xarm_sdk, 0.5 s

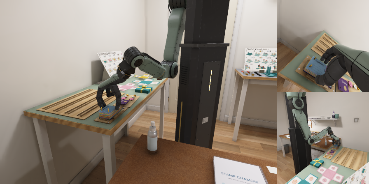R -16 498 54, 0 0 -100, 78 63 0, 59, tips 19 17 149, 31 95 150, 8 95 150, -14 51 72. Base. Camera -705 721 342, 84 -46 -30, -49 -87 -1
arm.set_servo_cartesian([-16.0, 498.5, 54.3, 179.9, 0.2, 128.7])
arm.set_gripper_position(433)
arm.move_thumb(19.3, 16.8, 148.6)
arm.move_index(31.0, 94.6, 150.0)
arm.move_middle(7.8, 94.6, 150.0)
arm.move_ring(-14.2, 51.0, 72.4)
base.move(0.0, 0.0, 0.0)

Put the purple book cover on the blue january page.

arm.set_servo_cartesian([24.8, 454.1, 85.7, 180.1, 0.0, 130.5])
arm.set_gripper_position(435)
arm.move_thumb(19.3, 17.4, 148.6)
arm.move_index(31.0, 95.1, 150.0)
arm.move_middle(7.8, 95.0, 150.0)
arm.move_ring(-13.2, 48.7, 78.9)
